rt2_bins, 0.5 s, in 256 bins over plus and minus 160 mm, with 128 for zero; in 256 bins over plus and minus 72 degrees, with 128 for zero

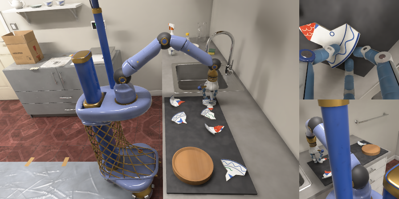R 621 -1 30, 0 0 -100, 7 100 0, 24, tips 0 -27 146, 13 9 146, -14 8 146. Base. Camera 324 -1027 767, -8 82 -57, 100 5 -7

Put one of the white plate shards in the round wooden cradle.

0 130 132 132 114 129 127 206 128 134 128 128 128 128 128 128 128 128 128 128
